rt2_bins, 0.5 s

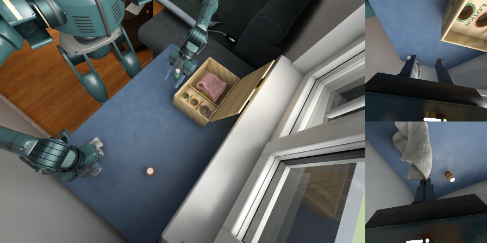R 535 -318 939, 18 9 -98, -3 100 9, 4. L 419 114 929, 13 -61 -78, 98 21 0, 50. Base. Camera 693 -198 1576, -15 33 -93, 64 75 17

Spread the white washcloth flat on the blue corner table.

0 110 158 174 146 123 61 255 129 119 126 117 124 128 140 128 128 128
